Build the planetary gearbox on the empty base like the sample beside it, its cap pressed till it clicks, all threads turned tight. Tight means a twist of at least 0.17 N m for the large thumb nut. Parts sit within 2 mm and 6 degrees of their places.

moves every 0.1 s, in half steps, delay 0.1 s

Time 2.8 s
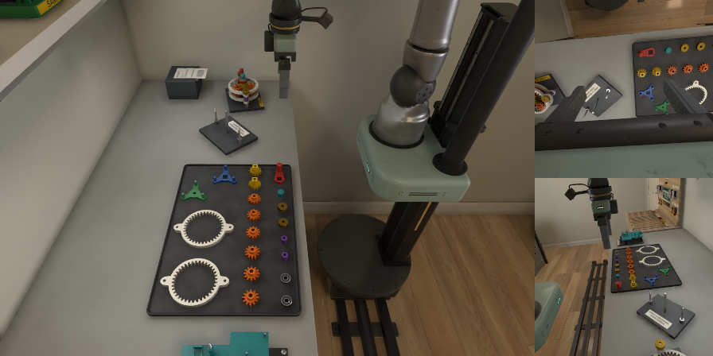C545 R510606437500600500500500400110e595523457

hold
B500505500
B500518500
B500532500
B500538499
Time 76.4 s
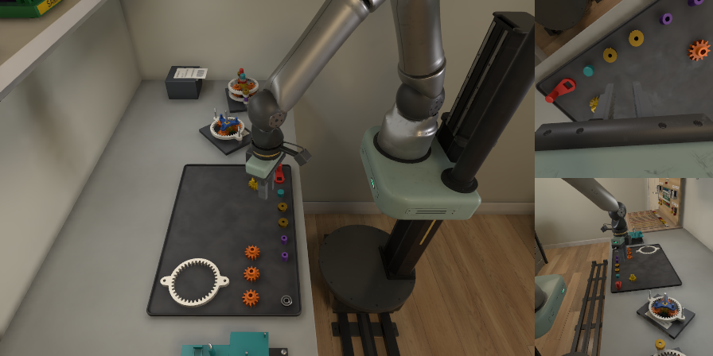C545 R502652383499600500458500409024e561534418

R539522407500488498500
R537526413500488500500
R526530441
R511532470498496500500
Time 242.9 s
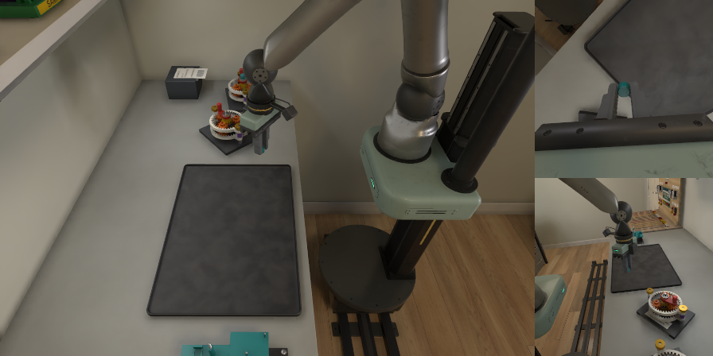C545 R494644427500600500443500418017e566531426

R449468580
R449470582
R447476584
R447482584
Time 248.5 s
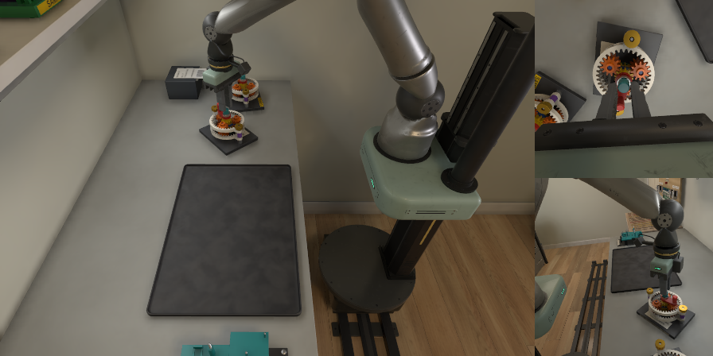C545 R469642466500600500443500418025e544541437

hold
R500502500
R500510500
R500520500
R500518500
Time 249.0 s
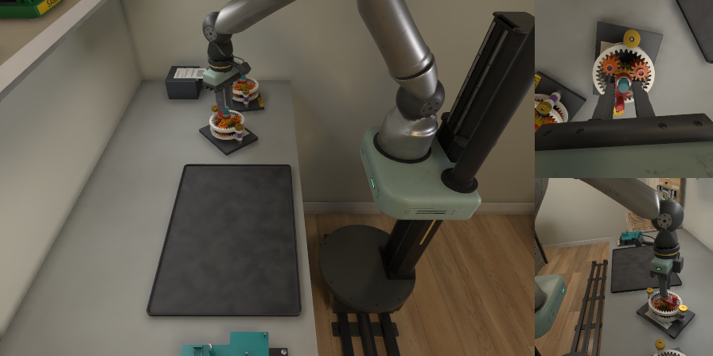C545 R470643466500600500443500418025e543542437

R500510500
hold
hold
R500500500500500500483
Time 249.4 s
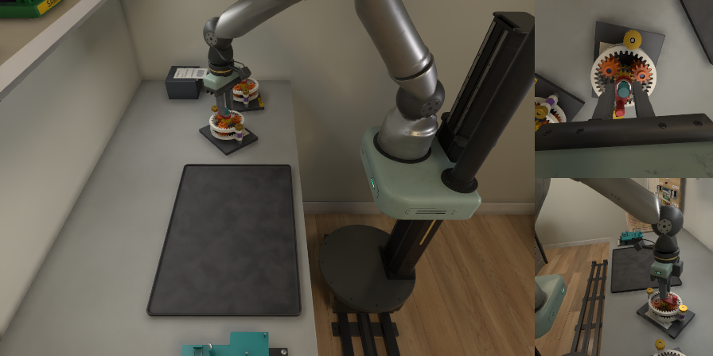C545 R469645466500600500443500418025e543542437

hold
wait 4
R500498500
hold
R500496500
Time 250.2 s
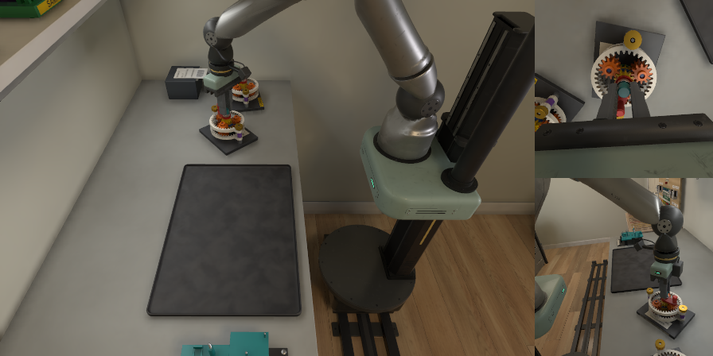C545 R470645466500600500443500418017e543542437

hold
hold
R500500500
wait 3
R500500500500500500510
R500500500500500500508
hold
hold
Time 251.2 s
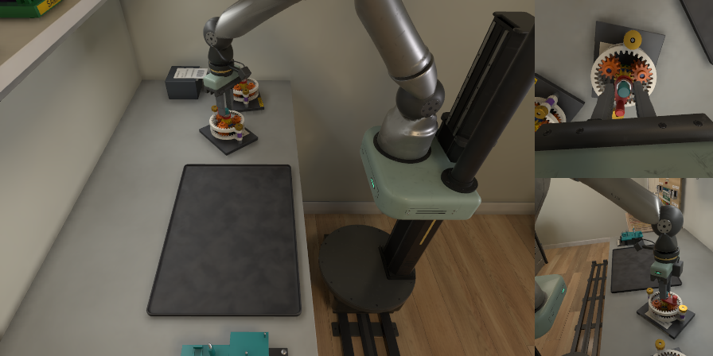C545 R470645466500600500443500418025e543542437

R500494500
R500482500
R500462500
R502440498
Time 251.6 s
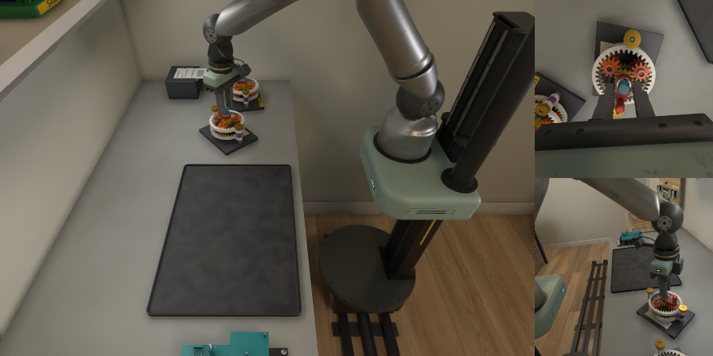C545 R469641466500600500443500418025e545541437

R508426496500500500509
R520422491
R532424487500500500516
R543430484
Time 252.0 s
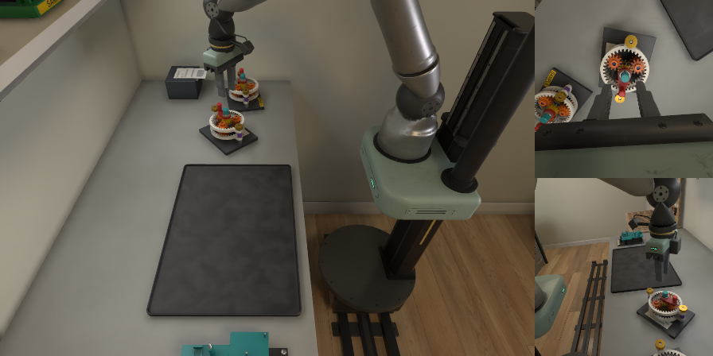C545 R474624464500600500443500418050e555534437

R543442484
R530462487
R516478493
R508492496
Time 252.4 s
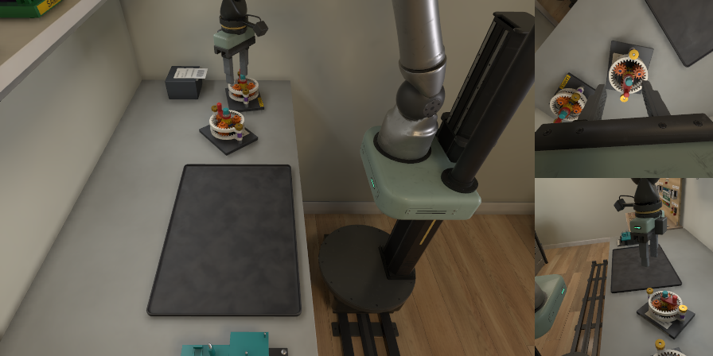C545 R481614461500600500443500418050e564530437

hold
hold
hold
hold
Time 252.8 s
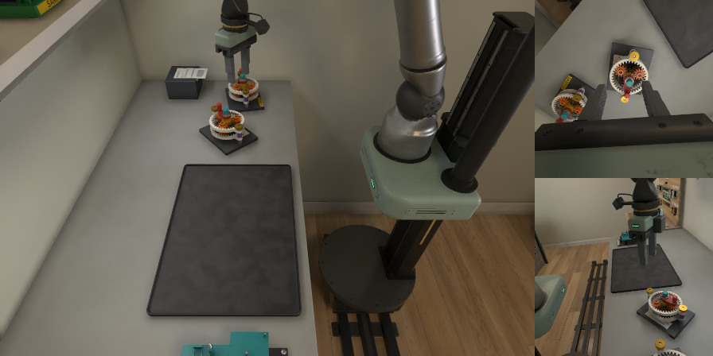C545 R481614461500600500443500418050e565530437

hold
hold
hold
hold
